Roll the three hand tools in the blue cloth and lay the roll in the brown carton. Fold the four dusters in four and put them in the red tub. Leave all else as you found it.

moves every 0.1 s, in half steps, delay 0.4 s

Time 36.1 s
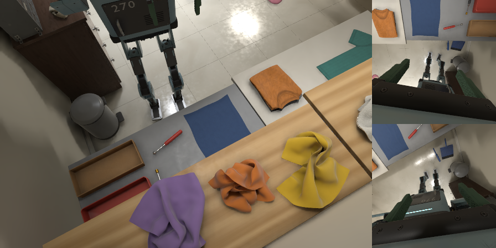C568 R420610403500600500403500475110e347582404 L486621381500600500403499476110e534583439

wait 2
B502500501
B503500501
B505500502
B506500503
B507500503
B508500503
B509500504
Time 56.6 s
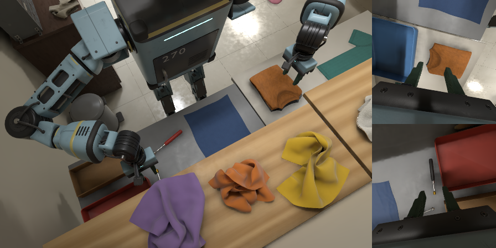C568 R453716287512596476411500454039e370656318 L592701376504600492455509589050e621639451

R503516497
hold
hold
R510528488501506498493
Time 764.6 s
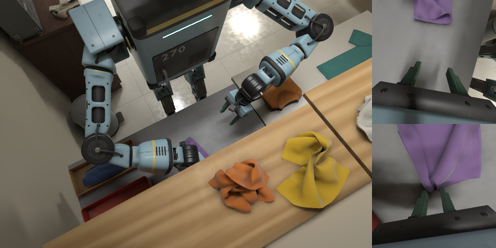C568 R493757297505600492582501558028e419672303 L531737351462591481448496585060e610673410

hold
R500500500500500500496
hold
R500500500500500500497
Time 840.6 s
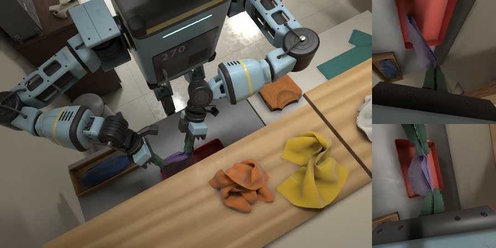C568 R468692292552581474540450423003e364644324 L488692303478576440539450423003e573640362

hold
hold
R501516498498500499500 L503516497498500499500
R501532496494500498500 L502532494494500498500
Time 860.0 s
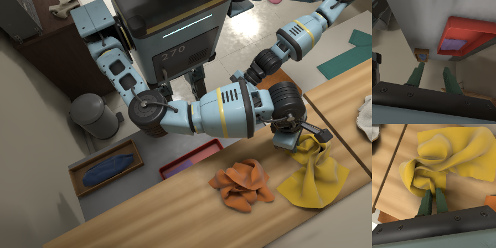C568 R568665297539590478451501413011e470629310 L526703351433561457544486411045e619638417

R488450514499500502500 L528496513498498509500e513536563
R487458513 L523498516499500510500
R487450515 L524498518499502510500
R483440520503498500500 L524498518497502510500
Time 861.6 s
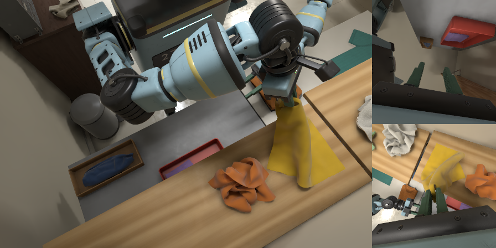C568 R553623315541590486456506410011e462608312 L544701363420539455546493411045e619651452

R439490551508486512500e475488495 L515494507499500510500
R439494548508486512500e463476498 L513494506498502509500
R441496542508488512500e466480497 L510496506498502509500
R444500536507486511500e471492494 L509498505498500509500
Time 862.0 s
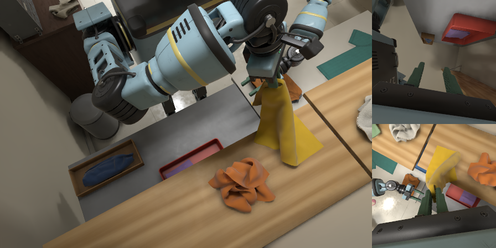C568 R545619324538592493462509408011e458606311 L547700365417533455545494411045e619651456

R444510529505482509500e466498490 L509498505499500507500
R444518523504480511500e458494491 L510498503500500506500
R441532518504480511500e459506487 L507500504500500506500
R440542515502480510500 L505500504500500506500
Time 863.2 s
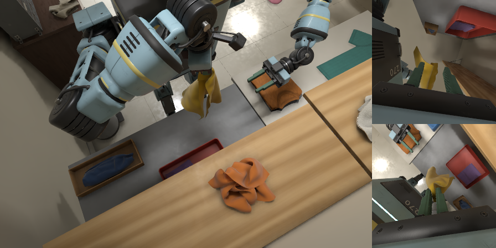C568 R505631343515598513496513401011e435610303 L554699368412518455545500411045e618652459

hold
R500500500
hold
hold
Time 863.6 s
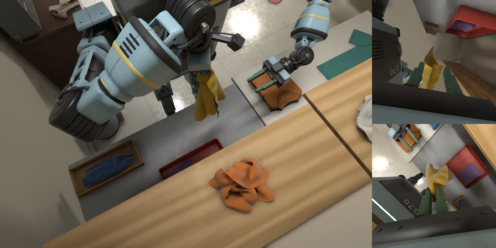C568 R505631343514598513497513401011e435610303 L554699368412517455545500411045e618652459

hold
hold
hold
hold
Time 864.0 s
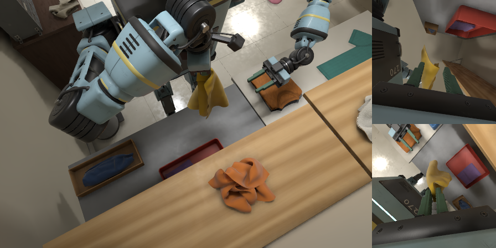C568 R505631343514598513497513401011e435610303 L554699368412517455545500411045e618652459

hold
hold
hold
hold
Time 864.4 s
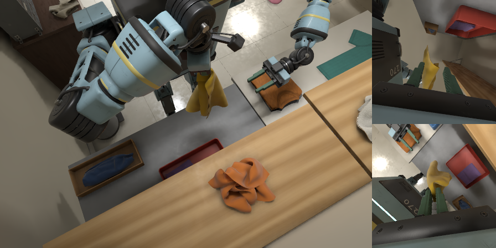C568 R505631343514598513497513401011e435610303 L554699368412517455545500411045e618652459

hold
hold
hold
hold
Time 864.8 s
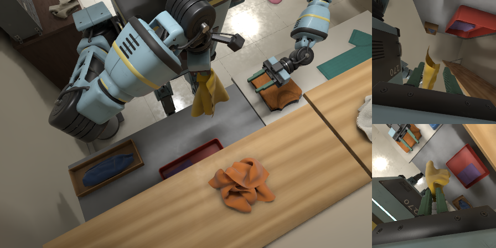C568 R505631343514598513497513401011e435610303 L554699368412517455545500411045e618652459

hold
hold
hold
hold
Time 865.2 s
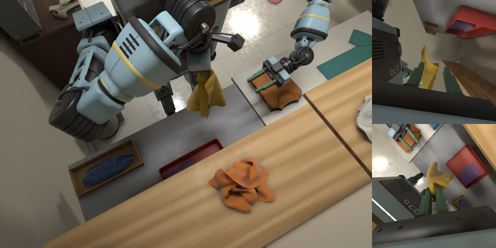C568 R505631343514598513497513401011e435610303 L554699368412517455545500411045e618652459

hold
hold
hold
hold
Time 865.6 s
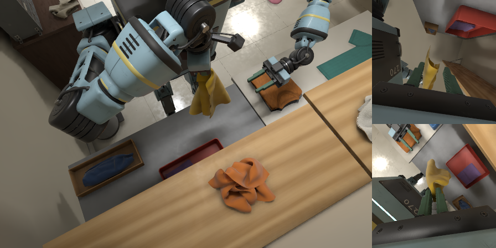C568 R505631343514598513497513401011e435610303 L554699368412517455545500411045e618652459

hold
hold
hold
hold
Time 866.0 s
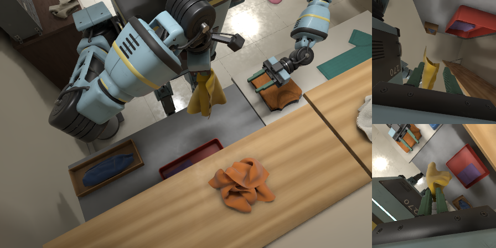C568 R505631343514598513497513401011e435610303 L554699368412517455545500411045e618652459

hold
hold
hold
hold
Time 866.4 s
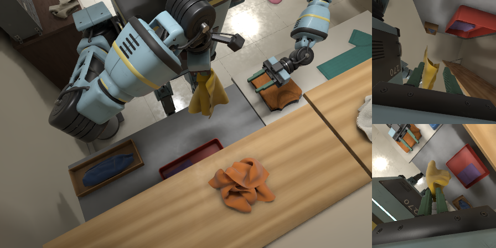C568 R505631343514598513497513401011e435610303 L554699368412517455545500411045e618652459

hold
hold
hold
hold
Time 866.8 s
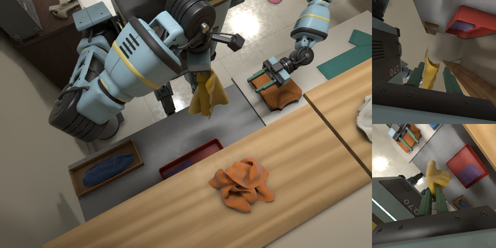C568 R505631343514598513497513401011e435610303 L554699368412517455545500411045e618652459

hold
hold
hold
hold
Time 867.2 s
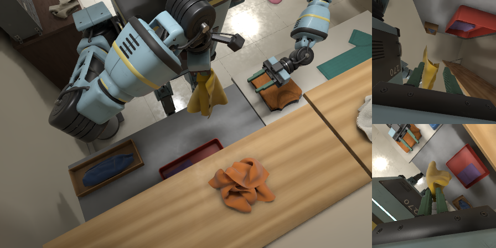C568 R505631343514598513497513401011e435610303 L554699368412517455545500411045e618652459

hold
hold
hold
hold
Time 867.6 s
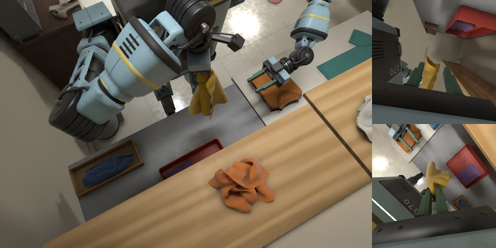C568 R505631343514598513497513401011e435610303 L554699368412517455545500411045e618652459

hold
hold
hold
hold
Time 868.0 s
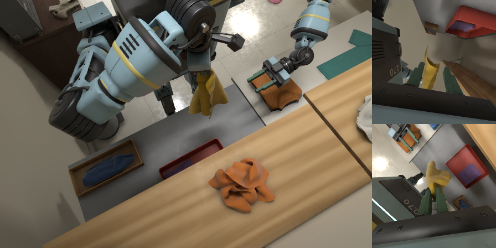C568 R505631343514598513497513401011e435610303 L554699368412517455545500411045e618652459

hold
R504484498500500497500 L491492498495500509500
R508466496501500493500 L482484493490500521500
R510460498499500492500 L478482492488500524500
R510460498499500492500 L476482491489500522500
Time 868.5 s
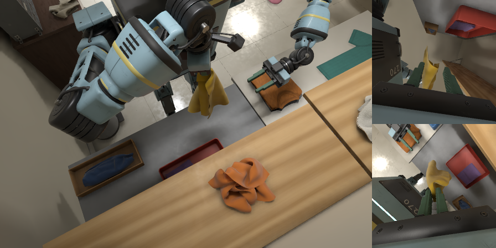C568 R505631343514598513497513401011e435610303 L554699368412517455545500411045e618652459

R510458498499500492500 L476482491489500522500
R508460496499500492500 L475482489488500524500
R508460496499500489500 L473482488488500524500
R508460496499500489500 L473482488489500522500
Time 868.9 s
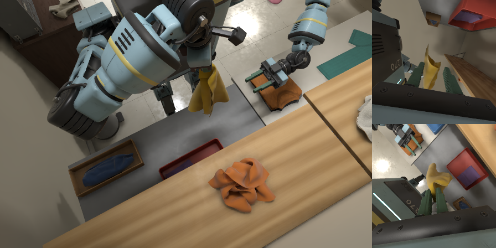C568 R506626343518598513497514401011e435608304 L550696367411504455545500411045e618655456

R510460498499500492500 L472482490489500522500
R510458498499500492500 L471482488489498522500
R510456498499500489500 L471482488489500522500e492534469
R510458498499500489500 L469482487489500522500e491536467
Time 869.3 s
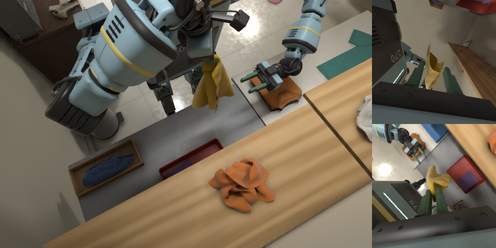C568 R508617342525596512498513401011e436604305 L545692365412485455545500411045e618662451

R511456496499500489500e498478512 L468480486488500521500e486540467
R511456496499500489500 L465482486489500522500e483544467
R508454499499500489500 L463480485489500522500
R508458496501500490500 L462484486489500522500
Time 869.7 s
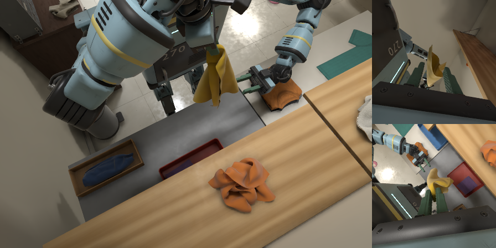C568 R510607342532594512499513401011e436601307 L538688362416466457545500411045e616669446

R509454495499500489500 L462480483488500521500
R509454495499500489500 L460482482489498522500
R510454498499500489500 L457482482489498522500
R508456499499500489500 L459482484490500521500e455556473
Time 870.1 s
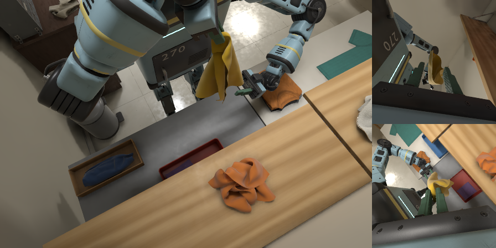C568 R512598341540591512500513401011e436597309 L531684359423449461545500411045e612679438

R506472500 L475490489495500512500e469536487
L491498498499500504500
hold
hold
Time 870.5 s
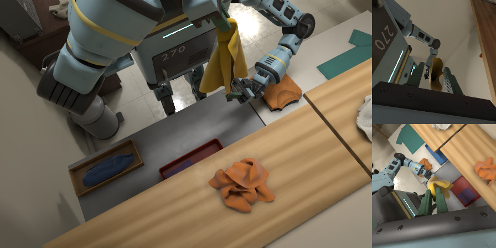C568 R514588340547588511501512401011e438593312 L522680355433434466546500411045e605690430

hold
L500500500
hold
hold
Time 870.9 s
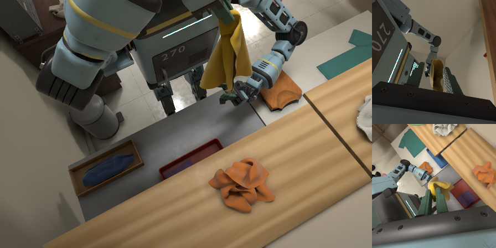C568 R515584340549586511502512401011e438592313 L519678354437429468545500411045e600695428

hold
hold
hold
hold
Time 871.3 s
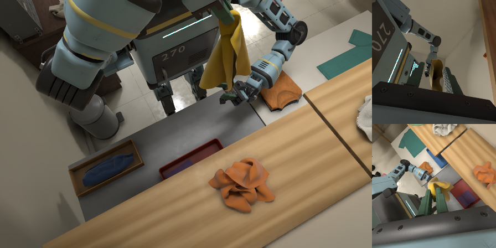C568 R515584340549586511502512401011e438592313 L519678354437429468545500411045e601695428

hold
hold
hold
hold
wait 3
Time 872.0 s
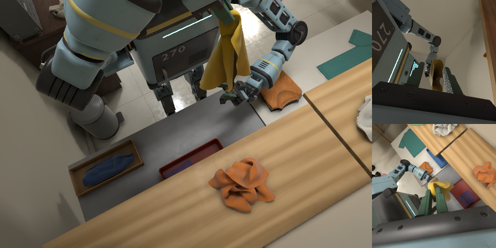C568 R515584340549586511502512401011e438592313 L519678354437429468545500411045e601695428

L498498499
L495482496499500502500e493508502
L491466492497500503500e487514503
L488460493496500505500e488512498
L488458493498500506500e487512497
L489458491498500506500e484516497
L489460491e487514494
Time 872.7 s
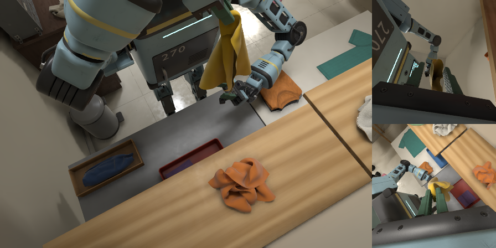C568 R515584340549586511502512401011e438592313 L518677353438429468545500411045e600696429

L489460491499500504500e490508487
L489460491498500506500
L488458493496500505500e483512486
L488462493497500503500e478518492
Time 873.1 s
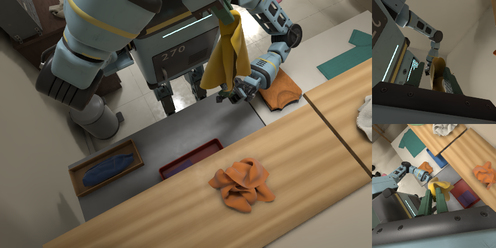C568 R515584340549586511502512401011e438592313 L516667352440426470545500411045e597699428

L494478495
L498492499
R500500500
hold
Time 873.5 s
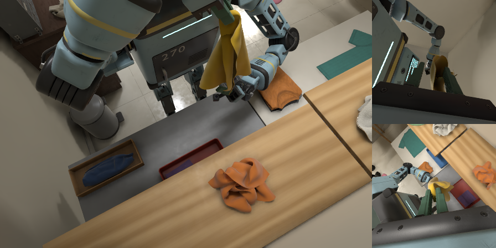C568 R515584340549586511502512401011e438592313 L513657350443423472545499411045e594701425

L500502500499500502495
hold
L500500500
L500500500500500500495
hold
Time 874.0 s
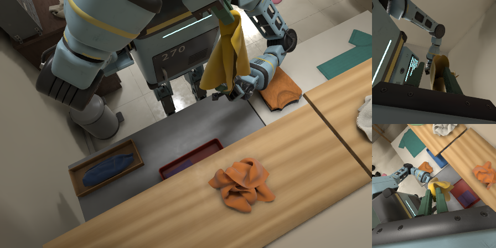C568 R515584340549586511502512401011e438592313 L512655349443423472545500411045e593702424

L500500500500500500495
hold
L500500500500500500495
hold
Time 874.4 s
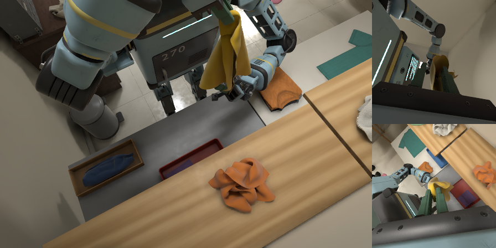C568 R515584340549586511502512401011e438592313 L512655349444422472545500411035e592703424

L500500500500500500495
hold
L500500500500500500495
hold
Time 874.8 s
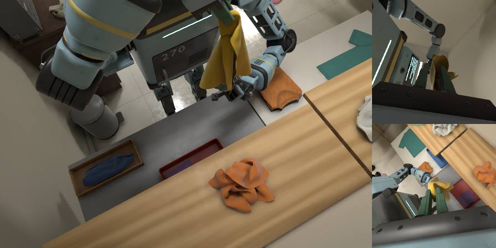C568 R515584340549586511502512401011e438592313 L512655349444422472545500411025e592703424

L500500500500500500495
hold
L500500500500500500497
hold
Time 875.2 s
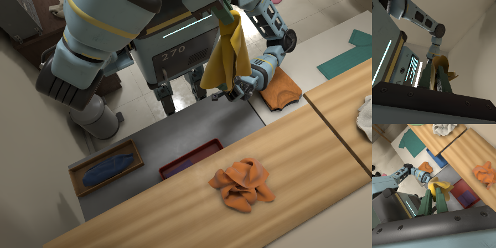C568 R515584340549586511502512401011e438592313 L512656349444422472545500411015e592703424

L500500500500500500497
hold
hold
hold
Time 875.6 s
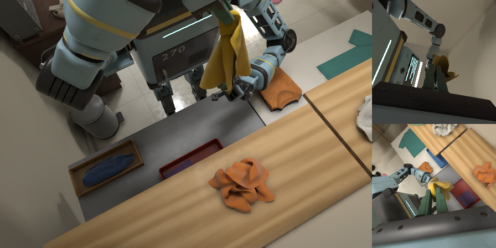C568 R515584340549586511502512401011e438592313 L512656349444422472545500411004e592703424

hold
L500500500500500500505
hold
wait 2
R482510493498498499500 L507496504507500488500
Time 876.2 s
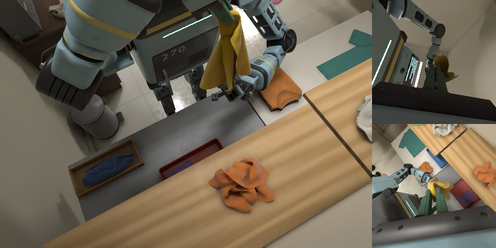C568 R515584340549586511502512401011e438592313 L512655349444422472545500411002e592703424

R465522486500496497500 L513494506512500476500
R459528484500496497500 L515492507513500472500
R459530484500494497500 L513492506515500473500
R460530485500494497500e453528481 L513492506515500473500
R462534486498494499500e454530483 L513494506513500472500
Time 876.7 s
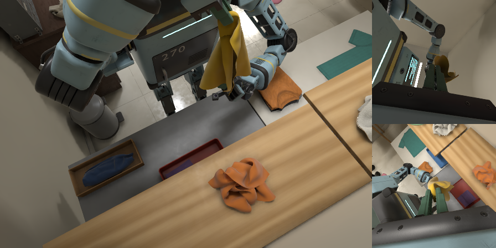C568 R514585340550586511502511401011e436593312 L513655349441425470545500411002e594701425

R463534488497494497500 L513494506513500472500
R465534486500496497500 L512496505515500473500
R466534487500496497500 L510494503513500472500
R469538487498494499500 L507494504513500472500
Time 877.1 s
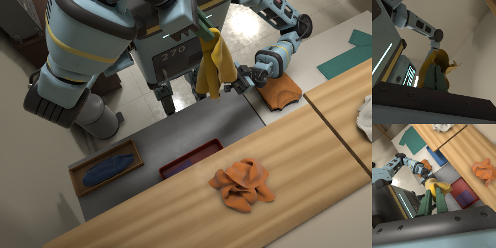C568 R505591336552585513507511401011e427600307 L516653351427442463545500411002e606689430

R471538488498494499500 L506494502513500472500
R472538490500494497500 L507494501513500472500
R472540490500494494500 L504492501515500473500
R475542489500494494500 L503492500515500473500
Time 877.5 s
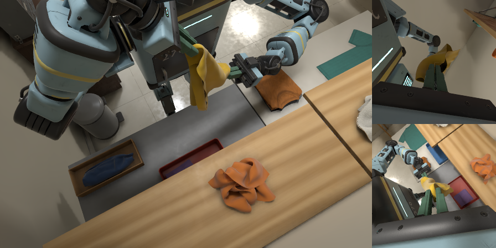C568 R498598333553584513510510401011e418608303 L518652352418460458545500411002e614674434

R475542489500494494500 L501492498513500472500
R475542489500492494500 L504492498513500472500
R475544489500492494500 L503492500513500475500
R475546489500494494500 L503490500513502475500e494412495
